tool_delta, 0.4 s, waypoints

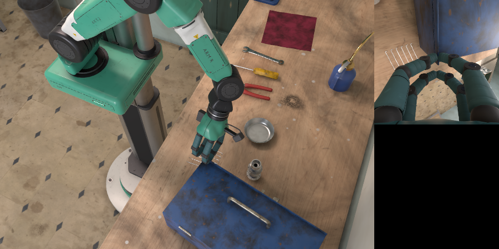R -3 927 470, -25 91 -34, -54 -42 -73, 0, tips 18 -5 146, 18 9 146, -18 4 146, -18 -6 146. Camera 1941, -5 85 53, 100 6 0

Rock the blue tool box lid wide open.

R500504494504501500500t500525485i500464476m500465475r500533477
